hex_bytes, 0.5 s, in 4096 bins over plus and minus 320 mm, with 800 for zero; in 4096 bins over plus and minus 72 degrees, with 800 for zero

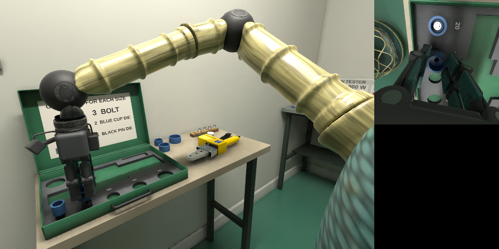R -259 271 411, -1 100 0, -39 0 92, 30. Base. Camera 1142, -1 28 96, 100 2 0

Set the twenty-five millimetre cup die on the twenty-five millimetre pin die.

8017FE83E800800800FFF800800800
